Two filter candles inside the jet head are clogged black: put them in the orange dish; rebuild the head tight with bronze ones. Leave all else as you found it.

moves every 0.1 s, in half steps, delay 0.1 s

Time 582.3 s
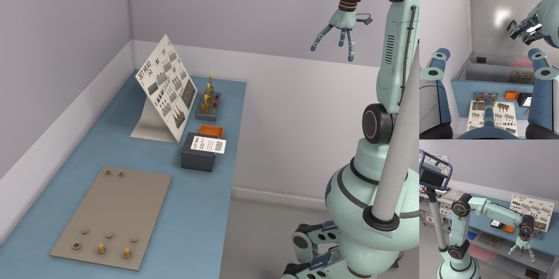C537 R624619560500600499444499417142t500418647i571541647m429541647e623539475

hold
B503501504
B513503516
B525505532
B536508546
B545511557
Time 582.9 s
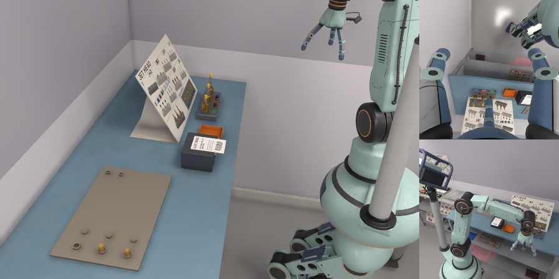C537 R610619562500600499449500414142t500418647i571541647m429541647e617539477

B550513564
B553515568
B553515568
B550513565
B543511557
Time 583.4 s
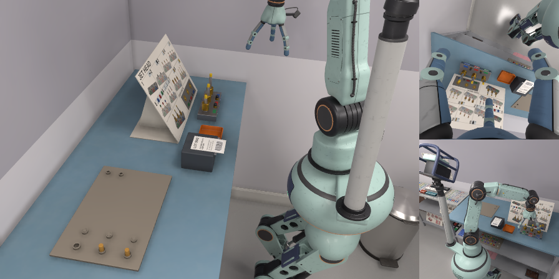C537 R555619562501600499472500404142t500418647i571541647m429541647e585539481

B535509547
B525506533
B513503517
hold
hold
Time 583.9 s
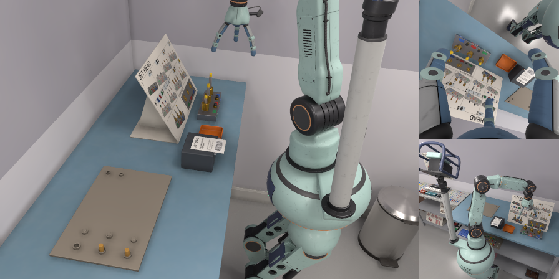C537 R528619556501600500485500401142t500418647i571541647m429541647e565539480

hold
hold
hold
hold
hold
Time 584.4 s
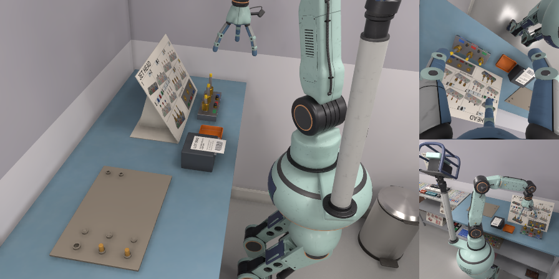C537 R529619556501600499485500401142t500418647i571541647m429541647e566539480

R488512504500538500500
R476524508502576501500
R469530511502592501500
R467532509499598502500
R467532509499600502500
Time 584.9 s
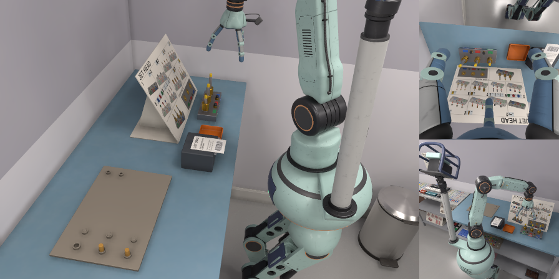C537 R525624558500600500442501418142t500418647i571541647m429541647e563540483

R466532511500598500500
R466532511500600500500
R466530511501602503500
R469530511501600503500
R469532511499600502500
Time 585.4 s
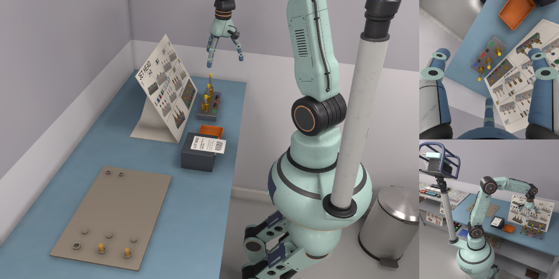C537 R515633561500600500400500510142t500418647i571541647m429541647e558543490

R466532511499602502500
R467532509500600500500
R468532508500598500500
R467532509501600503500
R468532512501600503500
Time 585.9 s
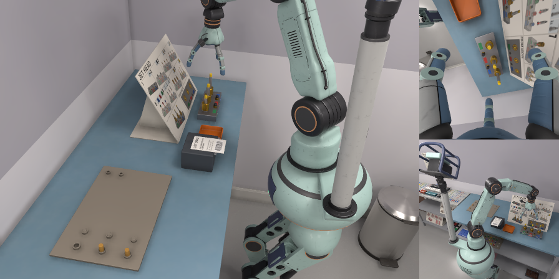C537 R506642564501600500451501587142t500418647i571541647m429541647e551548496

R469532511499600502500
R467534509500600500500
R469536511500596500500
R472534510501584503500
R478530507501568503500t500505500i495497500m505497500
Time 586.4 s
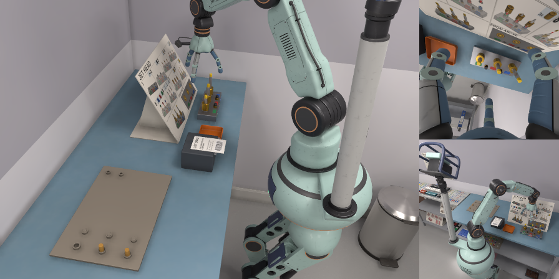C537 R497652567501600500541500591142t500418647i571541647m429541647e545554502

R488518504500540500500t500512500i490494500m510494500
Ri490494500m510494500
Rt500510499i491495499m509495499
Rt500506500i491495500m509495500
Rt500505500i490495500m510495500
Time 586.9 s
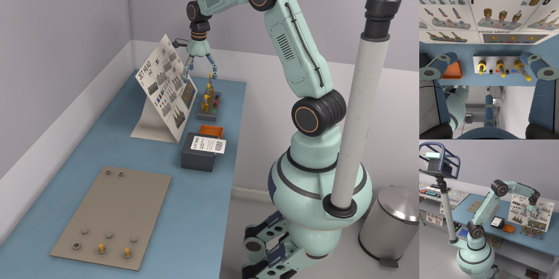C537 R494655567500600500562500578119t500432647i558534647m442534647e542556505

Rt500505500i490494500m510494500
Rt500507500i490494500m510494500
Rt500508500i490494500m510494500
Rt500508500i490494500m510494500
Rt500508500i490494500m510494500
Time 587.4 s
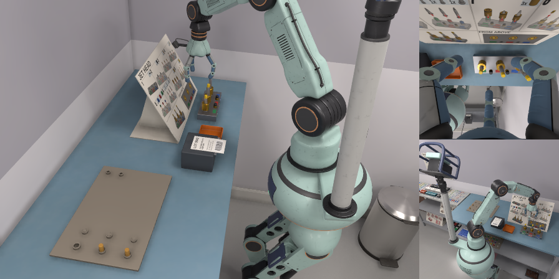C537 R495655567500600500562500579090t500442647i544525647m456525647e542556505

Rt500508500i490494500m510494500
Rt500509500i489494500m511494500
Rt500511500i489494500m511494500
Rt500512500i495497500m505497500
Rt500512500i496497500m504497500
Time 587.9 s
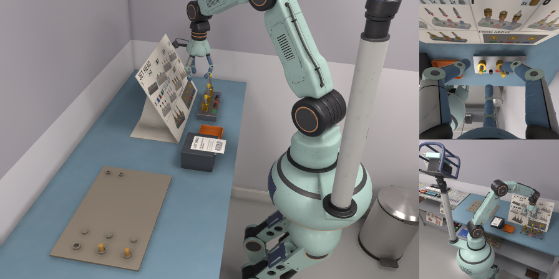C537 R495655567500600500562500579058t500456647i529517647m471517647e542556505

Rt500512500i498499500m502499500
Rt500508498i487492496m513492496
Rt500504500i499500500m501500500
Rt500502500i501501500
hold
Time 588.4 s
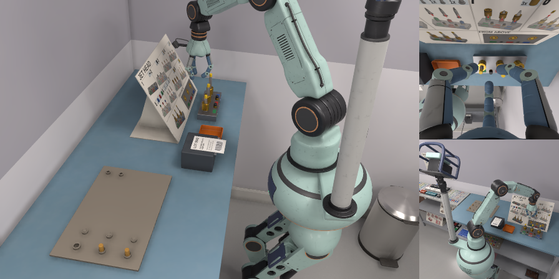C537 R495655567500600500562500579038t500469646i522512646m478512646e542556505

hold
hold
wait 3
R511498491
R522494481
R536494471
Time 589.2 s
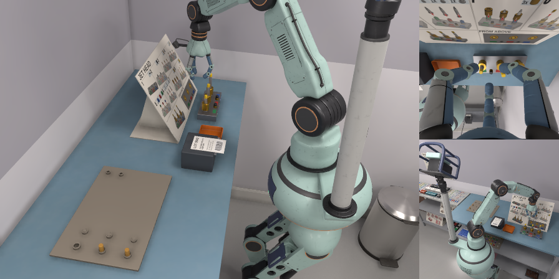C537 R495655567500600500562500579043t500470646i526515646m474515647e543555504

R543496464
R536504471
R520512484
R509510494
R501504498500500500500
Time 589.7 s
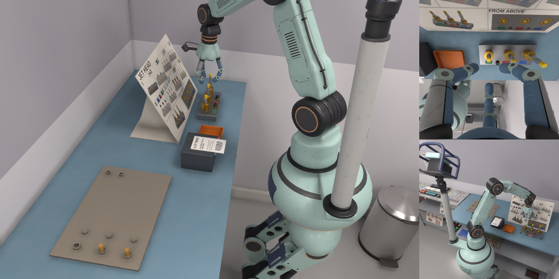C537 R504655559500600500562500579043t500470646i526515646m474515647e548550498

hold
hold
hold
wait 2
R500520500
R500542500
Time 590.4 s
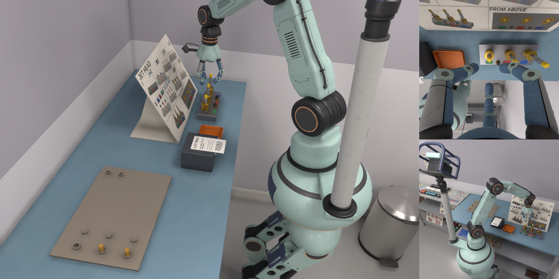C537 R504656559500600500562500579043t500470646i526515646m474515647e548550498

R500562500
R500574500
R500578500
R500574500
R499556502
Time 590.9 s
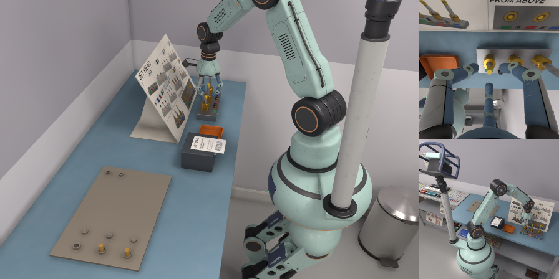C537 R505673559500600499562500579043t500470646i526515646m474515647e543555504

R500538500
R501526498
R500518500
R500510500
hold
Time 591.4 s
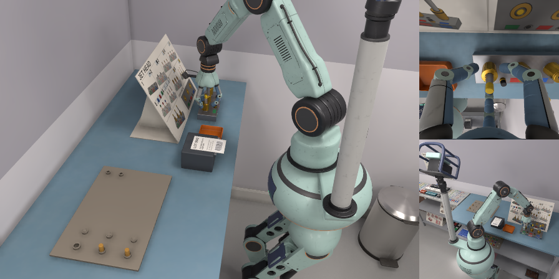C537 R504683559500600500562500579043t500470646i526515646m474515647e540560508

hold
hold
Rt500505500i496498500m505497500
hold
Ri496498500
Rt500505500i496498500m505497500
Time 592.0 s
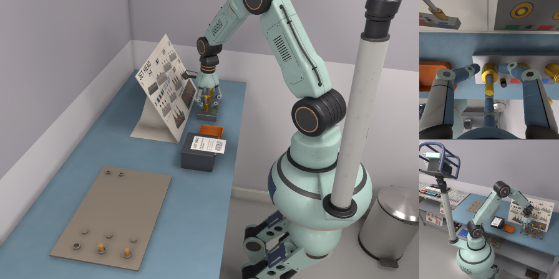C537 R504684559500600500562500579037t500474646i523514646m477513647e540560508

Ri496498500m505497500
Rt500504500i496498500m505497500
Rt500505500i496497500m501499499
Rt500503499i497498499m505497498
Rt500507496i490494495m511493494
Rt500509496i488493494m514492494
Rt500508496m513493494
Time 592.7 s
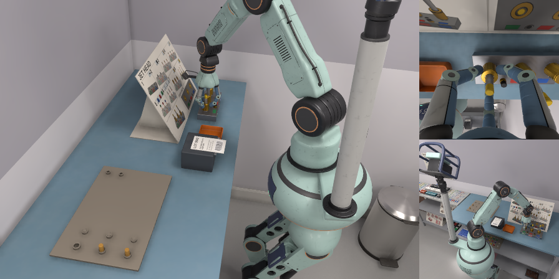C537 R505684559500600500562500579026t500479646i519511647m482510647e540560508

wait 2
R500500500500454500500
R500500500500408500500
R500498500500392500500
R500498500501394498500t500509496i488491493m515494493
R500500500501392498500t500510496i487490493m516493492
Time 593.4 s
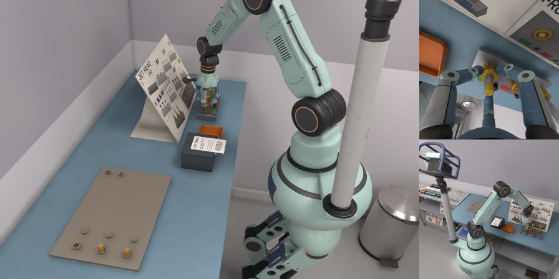C537 R505684559500600500511500599026t500480646i518512646m482509647e540560508

R498500499500390500500t500511495i485489492m518493491
R498498499500390500500
R500498500500390500500i486490492
R498498499500390500500
R498498499500392500500
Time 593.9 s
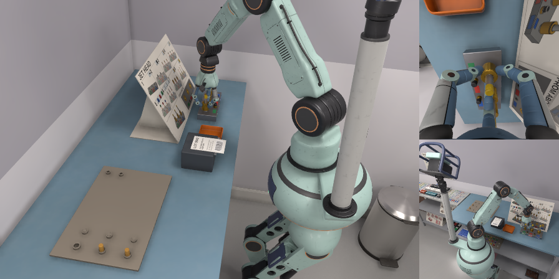C537 R505684559500600500420500560025t500480646i518511646m482509647e540560508

R500498500501392498500
R501498498503392499500
R499498497500392500500
R500498500500392500500
R501498498500392500500i487489492m519494491
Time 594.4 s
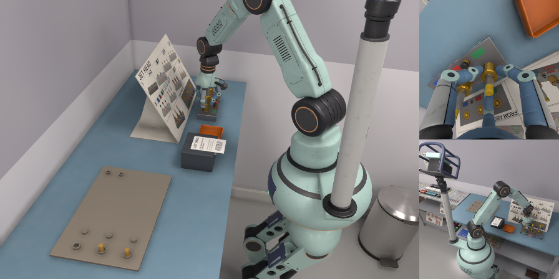C537 R504683559500600500407500462025t500480646i517511646m482509647e539560508

R501498498501392498500
R501500498501392498500
R501498498500392500500t500509497i490492495m514495494
R501498498500392500500t500503499i496497498m505498498
R501500498503406499500t500499500i501501500m499500500
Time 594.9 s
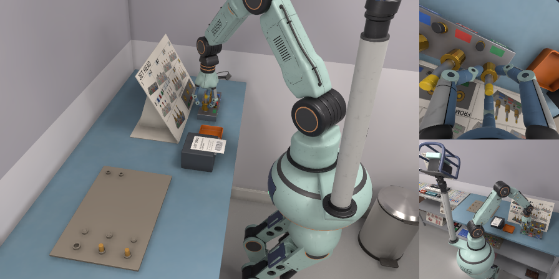C537 R504683559500600500485500401025t500479646i518511646m482510646e540560508

R501500498507488500500t500497500i502502500m497502500
R501500498509572501500t500497500i503502500m497502500
R498500499508610503500
R500500500504616505500
R500500500500616507500t500499500i501500500m498502500
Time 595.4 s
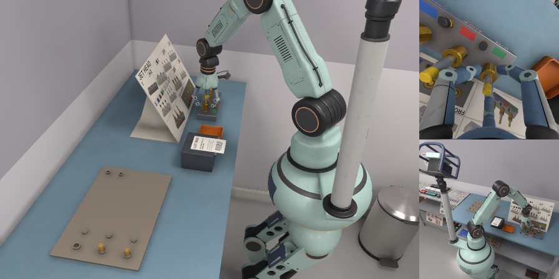C537 R504683559501600505475505403032t500475646i521513646m479511647e539559506

R500500500500618507500t500499500i501500500
R499500502500616507500t500499500
R499498502500616507500t500499500i501500500
R500498500500616507500
R500500500500616507500
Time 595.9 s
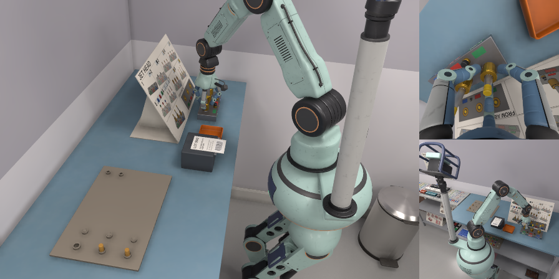C537 R504683559501600506402502480036t500474646i522513646m477513647e539558506

R500500500500616507500
R500500500500616507500
R500500500500616507500
R500500500500618507500
R500500500500616507500
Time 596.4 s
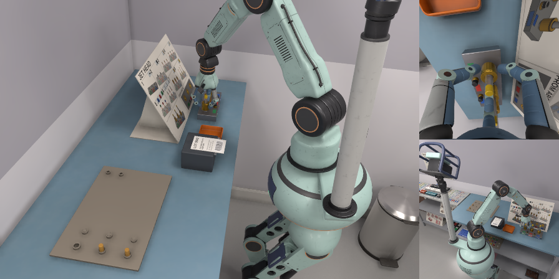C537 R504683559501600506430496571036t500474646i522513646m477513647e539558506

R500500500500616507500
R500500500500616507500
R500500500500618507500
R500500500500616507500
R500500500500616507500
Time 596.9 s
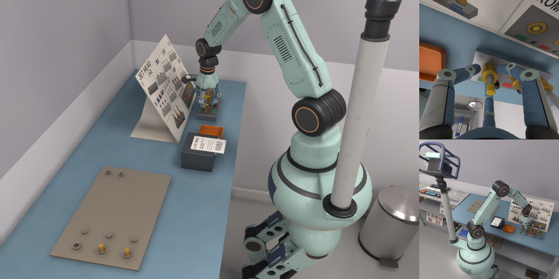C537 R504683559501600505544495590036t500474646i522513646m477513647e539559506

R500500500500616507500
R500500500500618507500
R500500500501616506500
R500500500501616506500t500504500i497498500m505497500
R502500501496616507500
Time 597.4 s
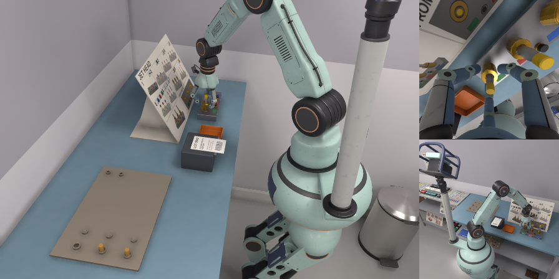C537 R504683559501600505600499500036t500474646i522513646m477513647e539559506

R502500501489608505500t500504500i497498500
R502500501491566503500t500504500i496498500m505497499
R500502500497522501500t500499500m505497499
Rt500499500i496498501m501500500
Rt500504499i497498499m505497498
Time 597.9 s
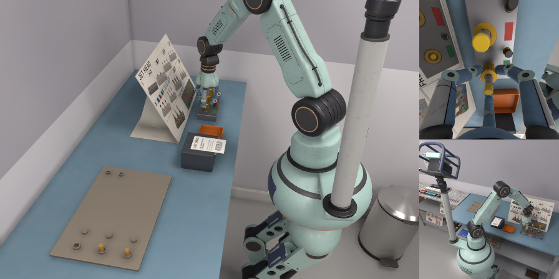C537 R505683559500600500574500432027t500478647i519511646m482511647e540559508

R499500502500492500500t500510497i490495495m511494495
R499500502500450500500t500511496i489494494m513493494
R500500500500406500500
R500500500500388500500i489492494m514492493
R500500500500384500500t500510496i488491493m515492492
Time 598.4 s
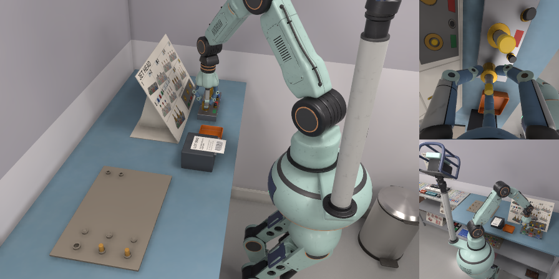C537 R505683559500600500593500464025t500479646i517511646m483510647e540560508

R500500500502384501500t500512495i486491492m517491491
R500500500502384501500i485490491
R498498499501384498500
R498498499501384498500
R500500500500382500500
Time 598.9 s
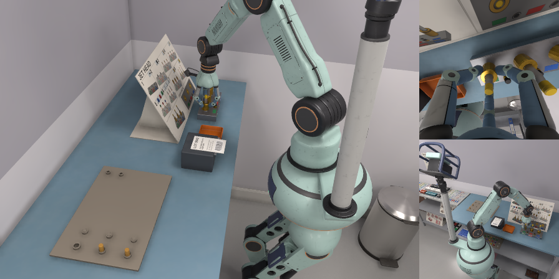C537 R505683559500600500574500567024t500480646i517511646m483510647e540560508

R500500500500384500500
R500498500501382498500
R498498499501384498500
R499500497500384500500
R501500498500384500500
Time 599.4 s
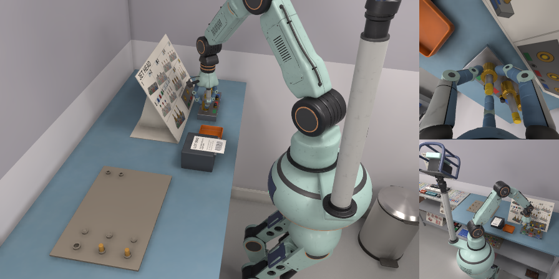C537 R504683559501600500472500596024t500480646i517511646m483510647e539560508

R501498498500382500500
R501498498500382500500
R501500498500382500500
R501500498501384498500
R501498498501384498500t500512494i486491492m517492491
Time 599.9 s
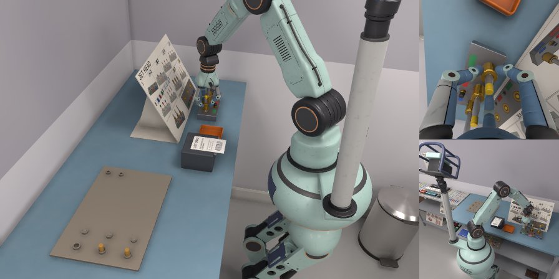C537 R504683559500600500401500517024t500480646i517511646m483510647e540560508

R501498498500382500500
R501500498500382500500
R501500498500384500500
R500498500500384500500
R500498500501384498500t500509496i489493494m514493493
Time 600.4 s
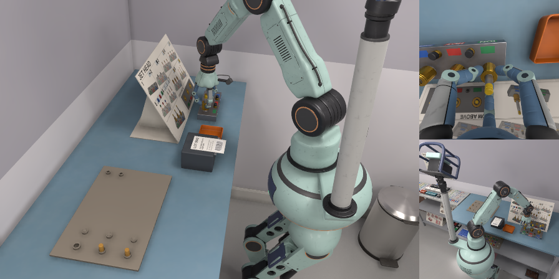C537 R504683559500600500433500426024t500480646i517511646m483511647e540560508

R501498498503382499500t500503499i496498498m505498498
R501498498502398501500t500499500i501500500m499500500
R501500498506484499500t500497500i502502500m497502500
R500500500510570499500t500496500i503502500m496503500
R498500499508610503500
